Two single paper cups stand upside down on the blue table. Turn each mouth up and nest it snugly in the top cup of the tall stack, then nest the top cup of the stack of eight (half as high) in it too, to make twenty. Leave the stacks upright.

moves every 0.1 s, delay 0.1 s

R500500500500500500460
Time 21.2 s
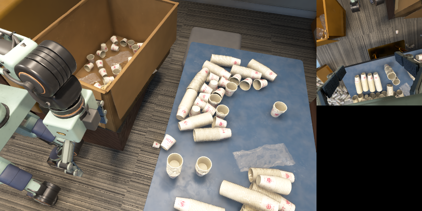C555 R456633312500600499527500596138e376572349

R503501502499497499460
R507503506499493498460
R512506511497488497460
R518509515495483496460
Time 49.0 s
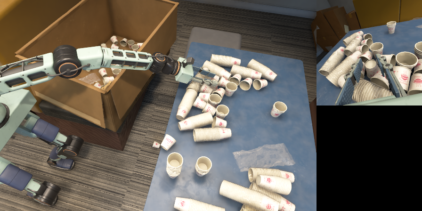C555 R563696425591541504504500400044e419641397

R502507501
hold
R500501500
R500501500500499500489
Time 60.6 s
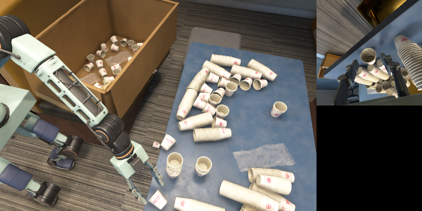C555 R493698302542582461568500573068e402590368

R499513498500496500500
R500515499500496500500
R500513499
R500507500
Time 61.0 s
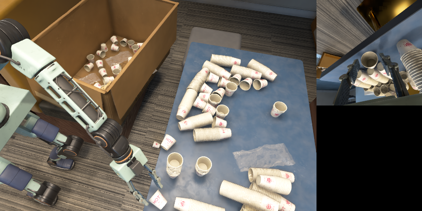C555 R493703301544582463565500576062e403591364

hold
R499501500
R500501500500500500490
R500500500
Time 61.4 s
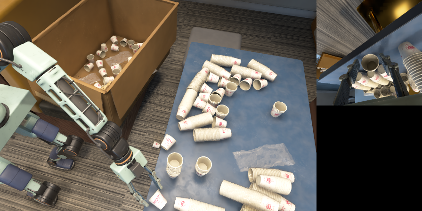C555 R493705301544582463564500577062e404592363

hold
hold
hold
hold
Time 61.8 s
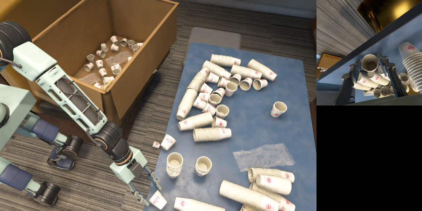C555 R493705301544582463564500577052e404592363

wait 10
R500496500
R500490500500499500500
R500482500498496501500
R500477500495492503500
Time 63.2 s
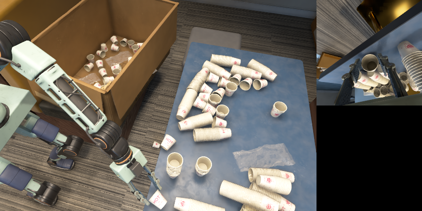C555 R493703301544582463564500577052e403591363

R500474500491485506500
R500473499487478509500
R500473498483473512500
R501473497481470514500
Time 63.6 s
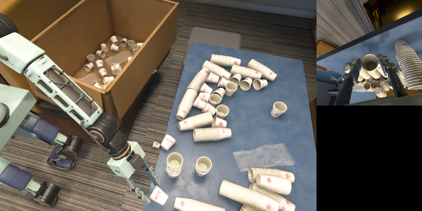C555 R493692301545581463545515588052e398586363

R503473498480468514500
R503474497480469514500
R503477498480469514500
R503479498480469514500
